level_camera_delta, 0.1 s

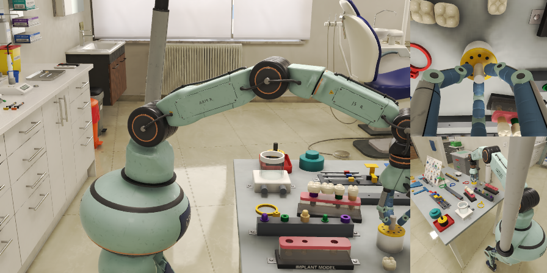R 484 594 1112, -1 100 0, -84 -1 54, 20, tips 0 -18 146, 16 9 147, -15 9 146. Base. Camera 1540, 0 32 95, 100 0 0

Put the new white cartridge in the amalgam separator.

R500500500500500500493t500504500i496497500m504498500 B500500500
